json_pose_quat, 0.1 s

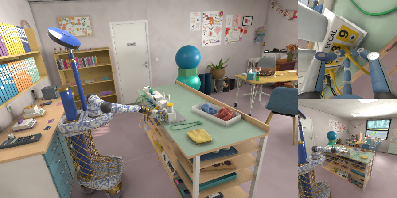R 708 -216 911, 84 6 -54, -54 -4 -84, 22, tips 0 -16 145, 17 11 146, -18 11 146. Base. Camera 294 -1567 1660, 19 91 -36, 97 -24 -8
{"arm": {"position": [0.708, -0.216, 0.911], "rotation": [0.348, -0.644, 0.598, -0.327], "gripper": 0.022, "thumb": [0.000, -0.016, 0.145], "index": [0.017, 0.011, 0.146], "middle": [-0.018, 0.011, 0.146]}, "base": [0.000, 0.000, 0.000]}

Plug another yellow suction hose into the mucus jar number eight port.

{"arm": {"position": [0.692, -0.217, 0.921], "gripper": 0.031, "thumb": [0.000, -0.024, 0.146], "index": [0.021, 0.013, 0.146], "middle": [-0.022, 0.013, 0.146]}}
